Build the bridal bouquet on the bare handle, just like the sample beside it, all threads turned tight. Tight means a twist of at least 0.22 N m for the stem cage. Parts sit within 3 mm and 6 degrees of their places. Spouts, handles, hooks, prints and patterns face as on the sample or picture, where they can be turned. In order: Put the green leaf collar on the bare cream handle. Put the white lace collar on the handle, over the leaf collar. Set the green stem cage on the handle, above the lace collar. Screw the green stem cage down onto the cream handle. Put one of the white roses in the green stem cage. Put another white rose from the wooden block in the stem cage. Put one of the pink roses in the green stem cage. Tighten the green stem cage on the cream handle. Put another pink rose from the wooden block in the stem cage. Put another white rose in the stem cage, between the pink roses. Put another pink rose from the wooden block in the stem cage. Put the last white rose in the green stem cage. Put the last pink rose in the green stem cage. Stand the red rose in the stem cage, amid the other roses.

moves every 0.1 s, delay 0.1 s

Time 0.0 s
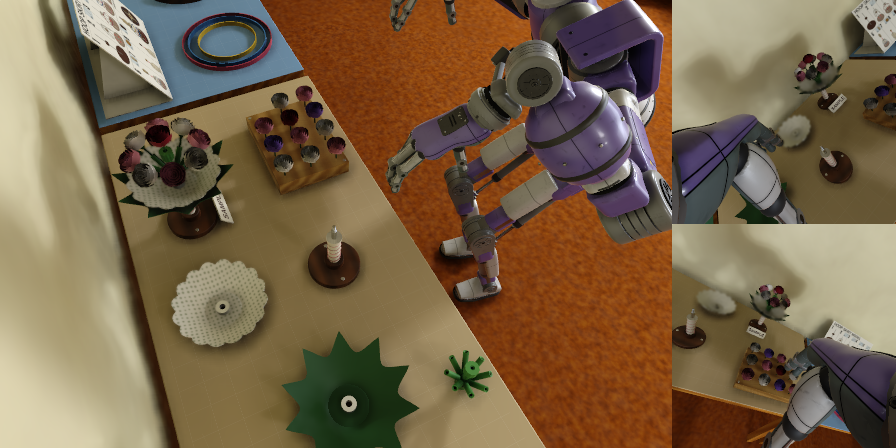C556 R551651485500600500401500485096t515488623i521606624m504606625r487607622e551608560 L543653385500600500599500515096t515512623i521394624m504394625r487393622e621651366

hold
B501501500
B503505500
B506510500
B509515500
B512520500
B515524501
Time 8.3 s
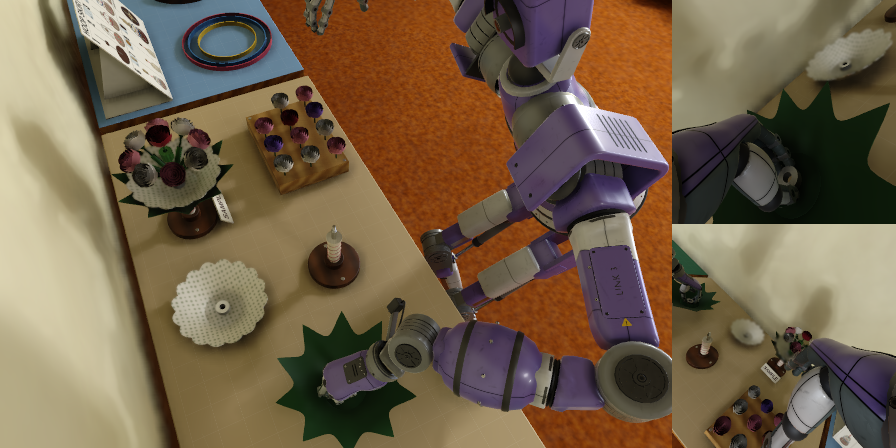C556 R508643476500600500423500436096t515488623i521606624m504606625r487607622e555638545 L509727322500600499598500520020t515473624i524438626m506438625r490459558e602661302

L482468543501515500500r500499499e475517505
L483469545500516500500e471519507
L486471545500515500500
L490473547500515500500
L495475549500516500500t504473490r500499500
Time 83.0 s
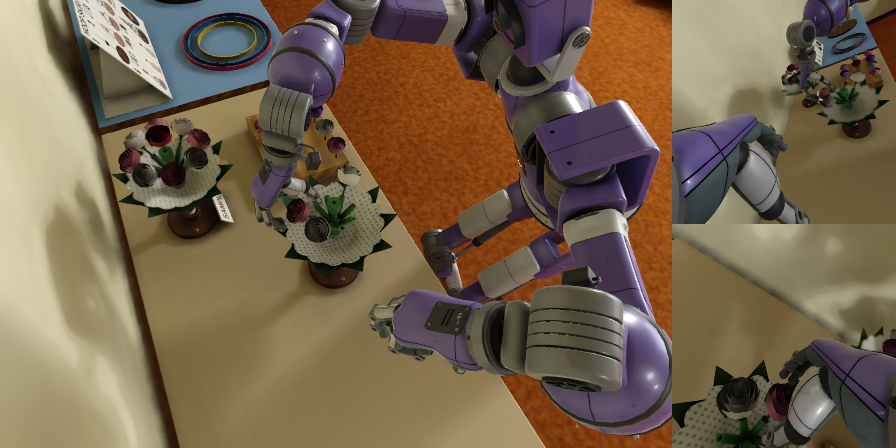C556 R487683387544589511417545467066t515506624i524587626m507587625r490540566e512630461 L532640307500600500586500448080t515501625i524406625m506406625r490460566e597648301

R488474504501504503500
R486465513501507505500
R487465525502511508500
R488473535503513510500
R489488544503514510500
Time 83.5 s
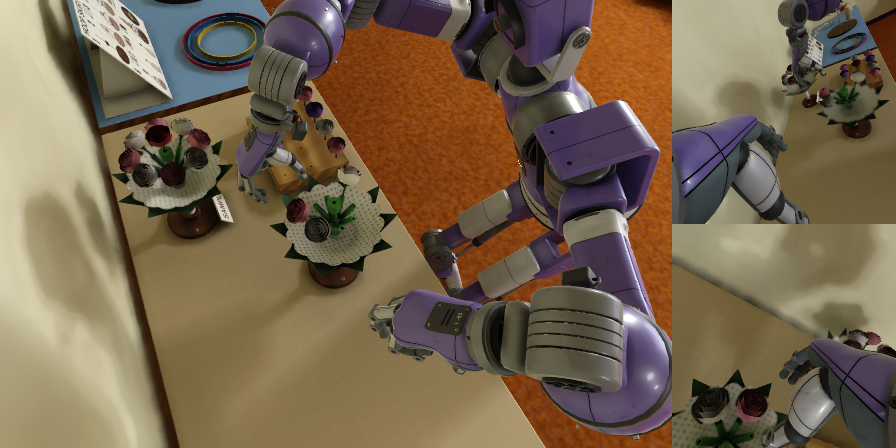C556 R481669393537592508410538479066t515506624i524587626m507587625r490540566e514623463 L532640307500600500586500448080t515501625i524406625m506406625r490460566e597648301

R490502548503515510500
R490509549503515510500
R490512549503515510500e505495537
R490514549503515510500e507496536
R491516549503514510500
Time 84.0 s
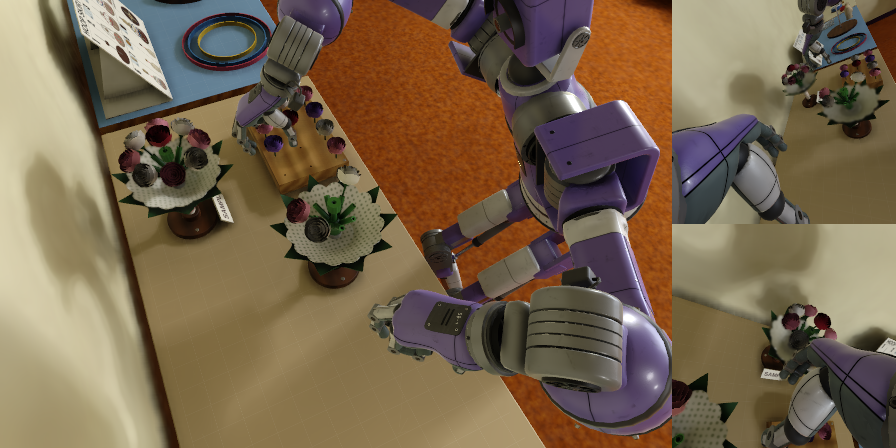C556 R474671419520598505402520507066t515506624i524587626m507587625r490540566e515618484 L532640307500600500586500448080t515501625i524406625m506406625r490460566e597648301

R491518547503514510500
R490521546504514510500
R490523546504514510500
R491524546503514509500
R491524545503514509500
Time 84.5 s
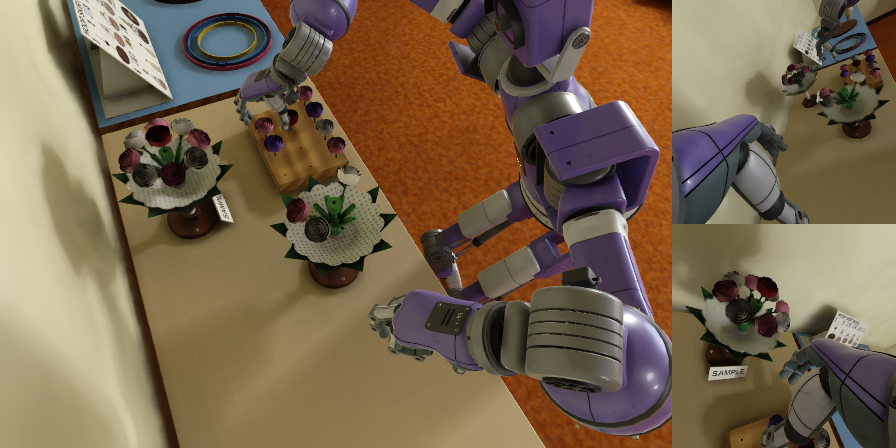C556 R469682445503600507406501533066t515506624i524587626m507587625r490540566e518621501 L532640307500600500586500448080t515501625i524406625m506406625r490460566e597648301

R491524546503514510500
R491524545503513510500e506510519
R491524544503513509500
R491524544503514510500
R491525543503513509500
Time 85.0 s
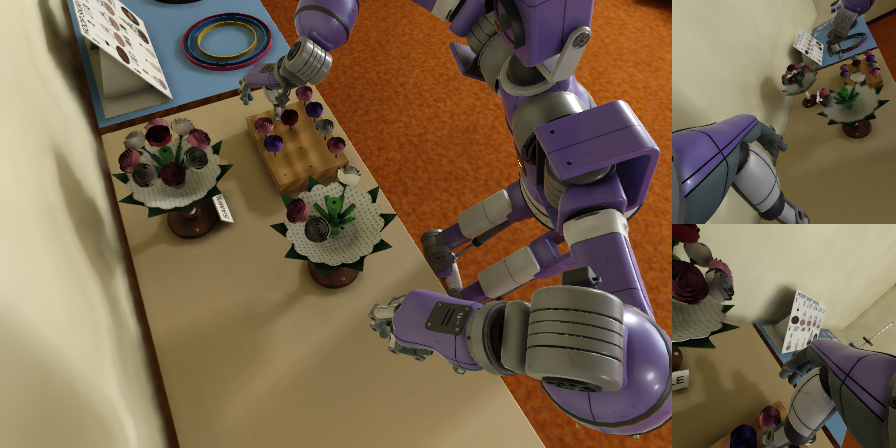C556 R463695470488598513419483556066t515506624i524587626m507587625r490540566e521627513 L532640307500600500586500448080t515501625i524406625m506406625r490460566e597648301

R492529535502510508500
R495531524502508506500
R497527512
R499520504
R500510501
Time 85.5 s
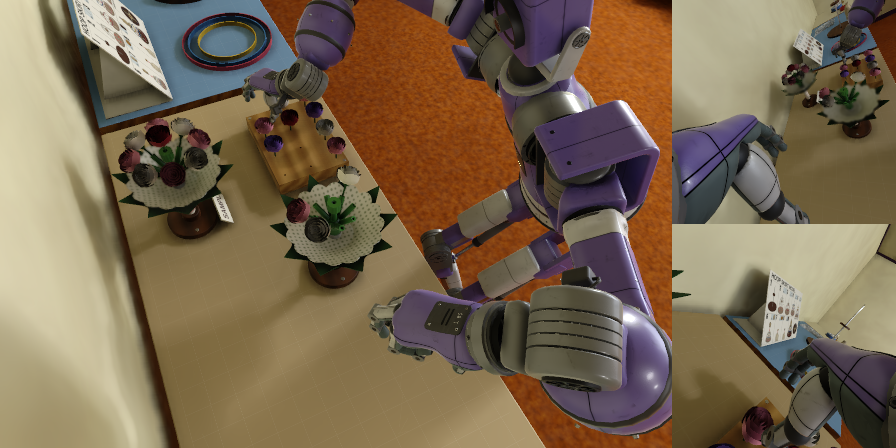C556 R459710484480596519430473566066t515506624i524587626m507587625r490540566e521637517 L532640307500600500586500448080t515501625i524406625m506406625r490460566e597648301

hold
R500500499
hold
L499501502
L497502510501503500500
L494504520502507501500
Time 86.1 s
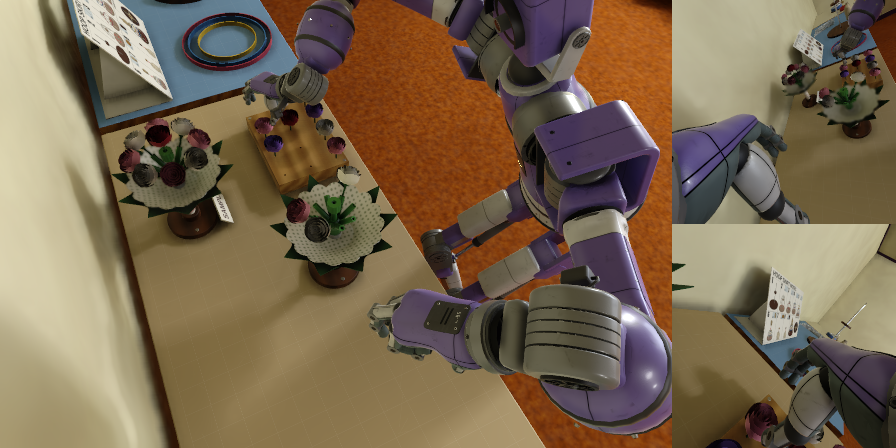C556 R460711484480596519430473566066t515506624i524587626m507587625r490540566e521638516 L531641309500600501585501447080t515501625i524406625m506406625r490460566e597648301

L490507531503512501500
L488510539504515501500
L486511545504517502500
L485511547505518503500
L485511548505518503500
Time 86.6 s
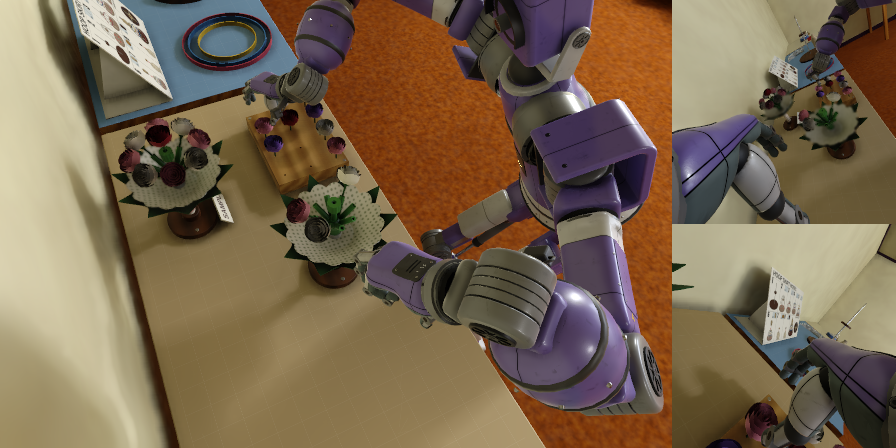C556 R460711484480596519430473566066t515506624i524587626m507587625r490540566e521638516 L525645328498600506569506428080t515501625i524406625m506406625r490460566e591651302

L484512549505518502500
L484511549505518502500e470514509
L484511550505518502500
L485511550504517502500
L484511550504515502500
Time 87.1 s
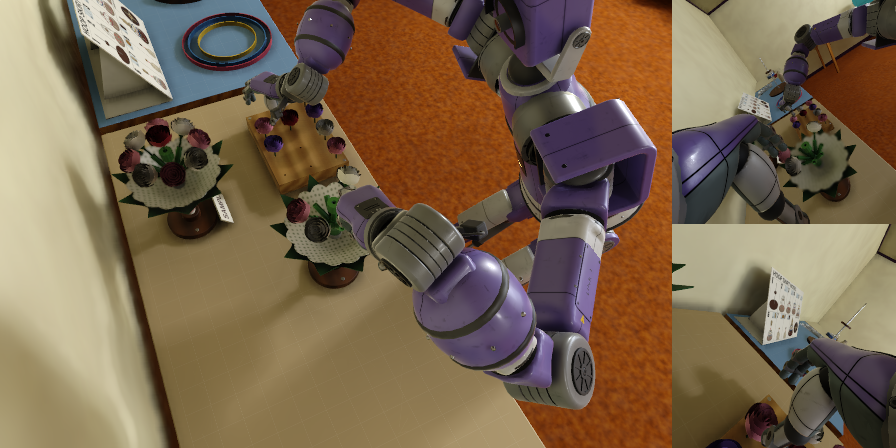C556 R460711484480596519430473566066t515506624i524587626m507587625r490540566e521638516 L516652358498599516538516409080t515501625i524406625m506406625r490460566e571660308

L484511550504515502500
L484511551504515502500
L484511549504513502500
L484511550504513502500
L484511551504513502500e469507529
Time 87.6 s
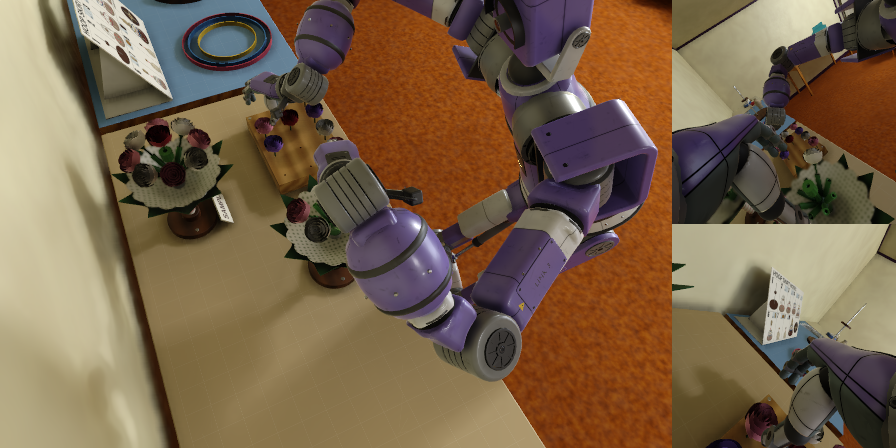C556 R460711484480596519430473566066t515506624i524587626m507587625r490540566e521638516 L508657382500597523515523404080t515501625i524406625m506406625r490460566e555666318

L484510549504512502500
L484512548503512502500
L486516544503511502500
L490525532502507501500
L494531519502504501500
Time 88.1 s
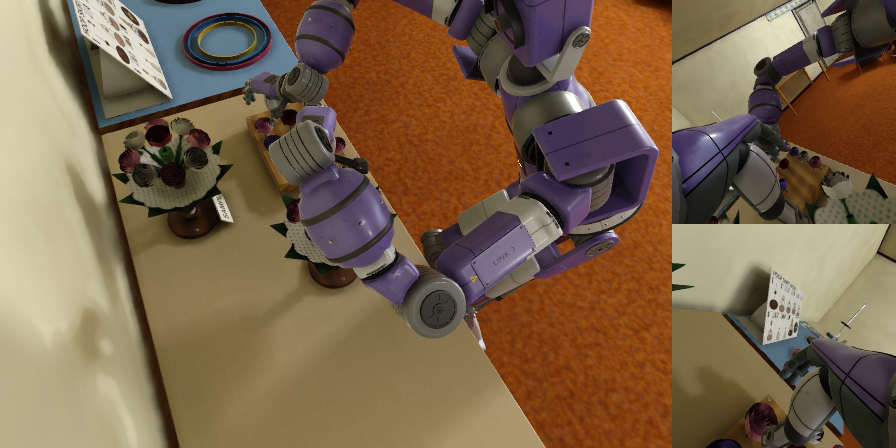C556 R460711484480596519430473566066t515506624i524587626m507587625r490540566e521638516 L500664408503596528493528404080t515501625i524406625m506406625r490460566e540670336

L498528507
L500521502
L500511500500500500500
hold
hold
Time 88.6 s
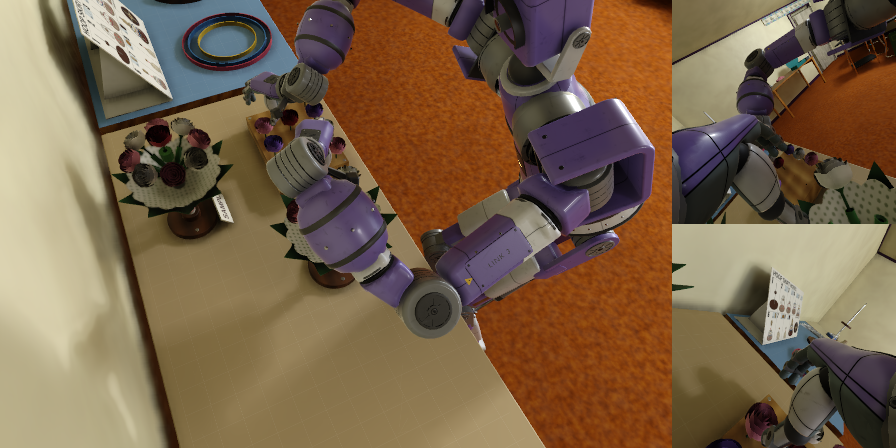C556 R460711484480596519430473566066t515506624i524587626m507587625r490540566e521638516 L499676411503596529490529405080t515501625i524406625m506406625r490460566e541677338

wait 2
L500507500
L500516500
L500521500
L500522500
L501521500
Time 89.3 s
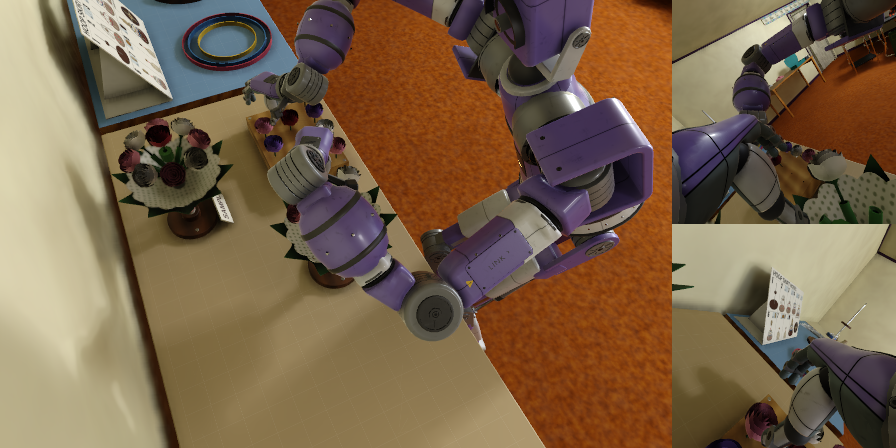C556 R460711484480596519430473566066t515506624i524587626m507587625r490540566e521638516 L499681411503596529490529405080t515501625i524406625m506406625r490460566e542680338

L500518500
L500514500
L499511500
L496506498500496500500
L493502495500491500500
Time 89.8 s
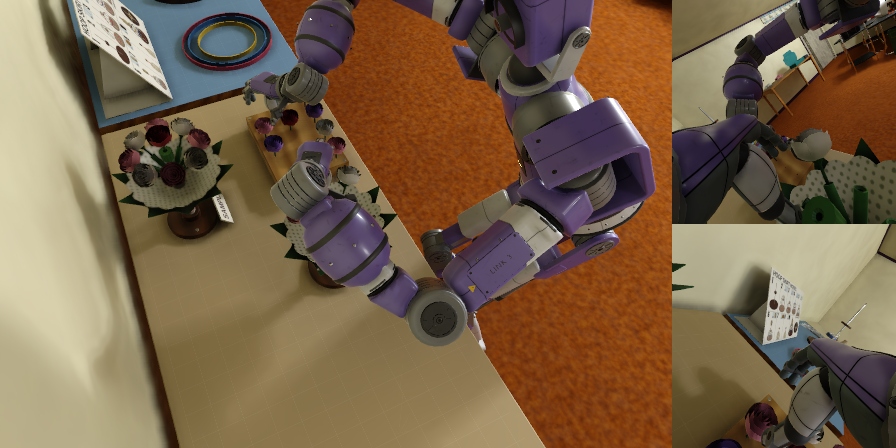C556 R460711484480596519430473566066t515506624i524587626m507587625r490540566e521638516 L499690411503596529491529405079t516500625i524406625m506406625r490460566e546685338

L494502492500489500500t499501499e509499488
L495503491500489500500t497504499
L495503490500490500500t497507498
L494503491500490500500t496512498
L493502490500490500500t495515498
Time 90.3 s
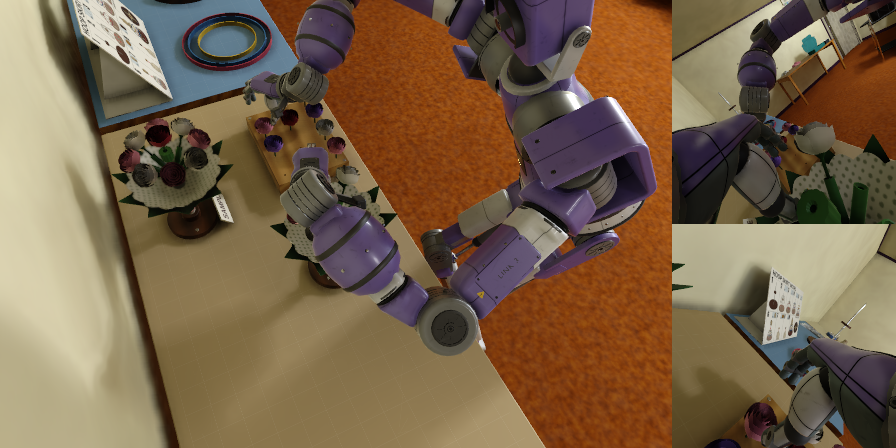C556 R460711484480596518430473566066t515506624i524587626m507587625r490540566e521638516 L496691409498596529507529405070t518491625i524406625m506406625r490460566e549685334

L494502491500491500500t495517498
L496502493t495517497
Lt496514497
Lt497512497
hold
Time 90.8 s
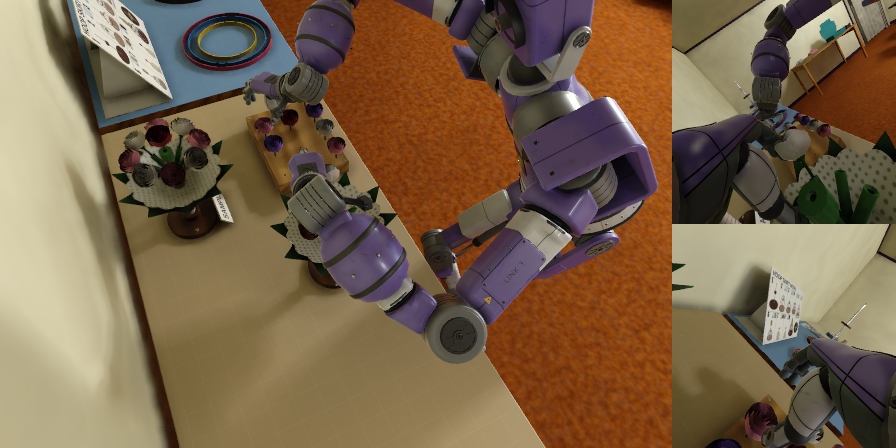C556 R460711484480596519430473566066t515506624i524587626m507587625r490540566e521638516 L494691406494596528519529406080t515501624i524406625m506406625r490460566e551685331

hold
hold
Lt498506499
hold
Lt499504499
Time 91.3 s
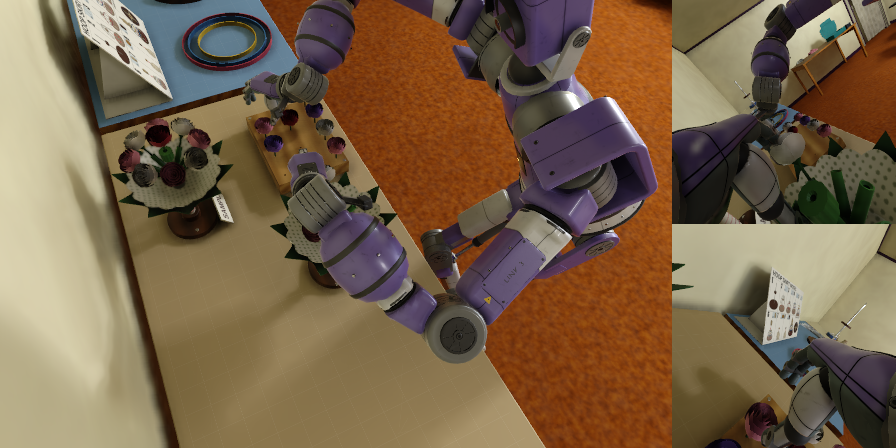C556 R460711484480596519430473566066t515506624i524587626m507587625r490540566e521638516 L494691406494596528519529406083t514504624i524406625m506406625r490460566e551685331

L500501500500502500500t500502499
L500500504500505500500t500501499
L501499507501509500500t500500499
L504499508501511500500t501498500
L506499508500511500500
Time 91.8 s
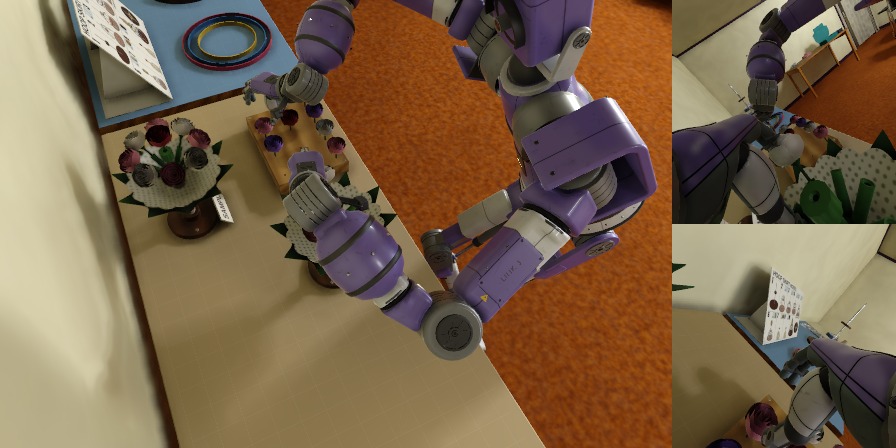C556 R460711484480596519430473566066t515506624i524587626m507587625r490540566e521638516 L494691407496596529512529405086t513507623i524406625m506406625r490460566e550685333

L508499508500511500500t502497500
L508499507500510499500t502496501
L508499507500510499500t503496501
L507499505500507500500t503495501
Lt504494501
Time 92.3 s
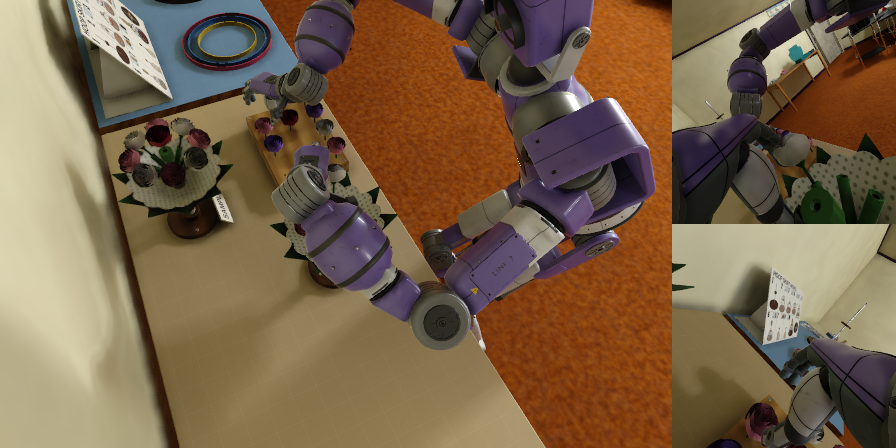C556 R459711483480596519430473566066t515506624i524587626m507587625r490540566e521638516 L498691410502596529494529404085t512506623i524406625m506406625r490460566e546684337

L502499503501501500500
Lt505495501
Lt505495501
L502500502t505494501
L503500503500502499500t505493501
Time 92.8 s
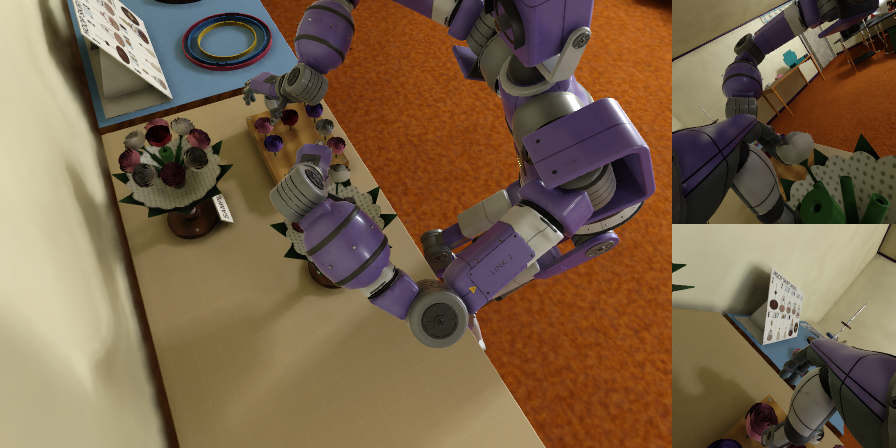C556 R459711483480596519430473566066t515506624i524587626m507587625r490540566e521638516 L499690411502596529490529405084t513505623i524406625m506406625r490460566e545684337

L506500504500505499500
L509499505500508500500t506492501
L510499506500508500500
L509500505500507499500t506491501
Lt507490501
